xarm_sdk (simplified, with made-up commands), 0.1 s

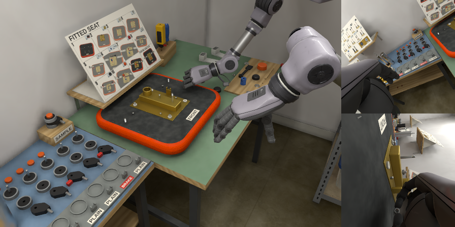R 243 -354 77, 38 -68 -62, 92 29 24, 1, tips 15 35 108, 22 57 110, 5 44 72, -11 40 64, -27 38 58. L 475 324 399, 6 6 -100, -74 67 0, 96, tips 15 12 123, 26 -105 124, 5 -106 125, -16 -106 122, -40 -102 103. Base. Camera 863 733 893, -35 -70 -62, -89 46 -3
right.set_servo_cartesian([243.3, -353.7, 76.6, 158.8, 47.9, 91.5])
right.set_gripper_position(5)
right.move_thumb(14.9, 35.0, 108.2)
right.move_index(21.8, 57.5, 109.6)
right.move_middle(5.0, 43.6, 71.7)
right.move_ring(-11.3, 39.9, 64.1)
right.move_little(-27.2, 38.1, 57.9)
left.set_servo_cartesian([474.7, 324.4, 399.0, 180.0, 5.0, -132.0])
left.set_gripper_position(850)
left.move_thumb(15.1, 12.0, 123.1)
left.move_index(25.9, -105.5, 124.4)
left.move_middle(5.0, -106.2, 125.3)
left.move_ring(-16.1, -106.3, 121.7)
left.move_little(-39.7, -102.1, 103.2)
base.move(0.0, 0.0, 0.0)

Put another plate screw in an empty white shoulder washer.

right.set_servo_cartesian([250.8, -356.9, 92.5, 160.9, 45.1, 88.1])
right.set_gripper_position(4)
right.move_thumb(15.2, 35.5, 108.0)
right.move_index(21.9, 57.2, 109.0)
right.move_middle(5.0, 43.6, 72.5)
right.move_ring(-11.3, 39.9, 64.0)
right.move_little(-27.0, 38.2, 57.9)
left.set_servo_cartesian([474.9, 324.6, 399.0, 180.0, 5.0, -132.0])
left.move_thumb(15.0, 11.9, 123.1)
left.move_index(25.9, -105.4, 124.4)
left.move_little(-39.7, -102.0, 103.2)
base.move(0.2, 0.1, 0.0)
